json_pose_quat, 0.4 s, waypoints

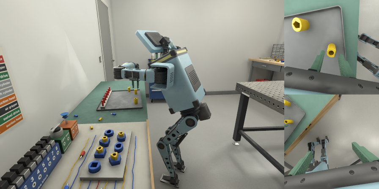R 307 -303 331, 0 0 -100, 0 -100 0, 110. L 444 -16 81, 0 0 -100, -99 -17 0, 39. Base. Camera -381 1263 528, 48 -81 -33, -87 -49 -4
{"right": {"position": [0.307, -0.303, 0.331], "rotation": [0.002, -1.000, 0.000, 0.000], "gripper": 0.110}, "left": {"position": [0.444, -0.016, 0.081], "rotation": [0.002, -0.766, 0.643, -0.001], "gripper": 0.039}, "base": [0.000, 0.000, 0.000]}

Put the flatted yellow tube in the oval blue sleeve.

{"left": {"position": [0.446, -0.014, 0.055]}}
